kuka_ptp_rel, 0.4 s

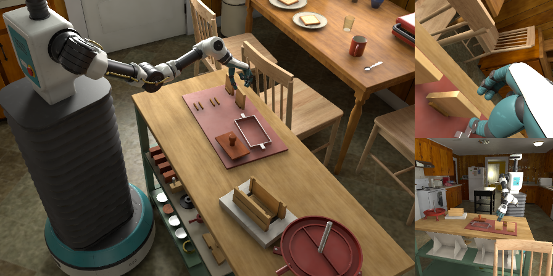R joints 47 1 51 -32 -68 15, 651 -344 122, -14 -39 -91, 94 -34 0, 37, tips 15 21 124, 23 73 125, 6 73 126, -10 40 66, -22 39 60. Torso joints 382. Base. Camera -483 -1336 1244, 49 52 -69, 73 -68 1

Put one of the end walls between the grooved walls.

PTP_REL {A1 0.30, A2 0.18, A3 -0.78, A4 0.07, A5 0.46, A6 0.16}
GRIP(37.2)
